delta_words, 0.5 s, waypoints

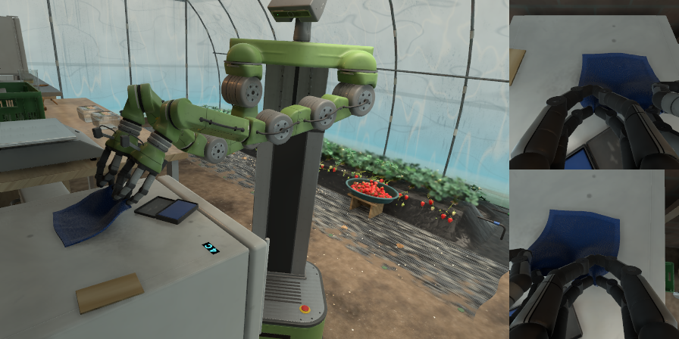R -382 375 825, -31 88 -35, -74 1 67, 0, tips 18 -3 147, 18 6 148, -18 9 147, -18 -8 147. L -311 373 747, -49 79 -38, -62 0 79, 0, tips 18 2 147, 18 -7 148, -18 -8 147, -18 9 147. Camera 453, 2 35 94, 100 -6 0

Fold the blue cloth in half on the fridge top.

R right 18 up 110 near 12 tipnear 4 ccw 4 tipleft 3t500527483i500460471m500464476r500536475 L right 23 up 108 near 8 ccw 4t500472483i500540472m500537475r500462475
